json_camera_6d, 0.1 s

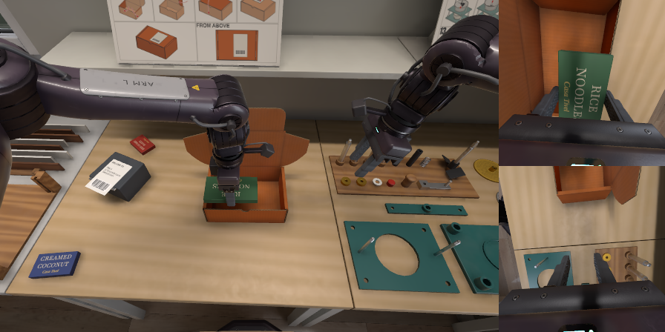R 259 -5 563, -20 60 77, 3 -79 62, 40. L -47 60 634, -1 63 78, -1 78 -63, 74. Base. Head 0 51. Camera 649, 0 -63 -78
{"right": {"position": [0.259, -0.005, 0.563], "rotation": [-0.979, -0.146, -0.145, 0.026, -0.788, 0.615], "gripper": 0.040}, "left": {"position": [-0.047, 0.060, 0.634], "rotation": [1.000, 0.009, 0.000, -0.007, 0.778, -0.628], "gripper": 0.074}, "base": [0.000, 0.000, 0.000], "head": [0.002, 0.889]}

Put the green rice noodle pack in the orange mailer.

{"right": {"position": [0.259, -0.005, 0.563], "rotation": [-0.979, -0.145, -0.145, 0.026, -0.788, 0.615], "gripper": 0.040}, "left": {"position": [-0.015, 0.060, 0.671], "rotation": [1.000, 0.009, -0.011, -0.014, 0.778, -0.629], "gripper": 0.072}, "base": [0.000, 0.000, 0.000], "head": [0.004, 0.891]}
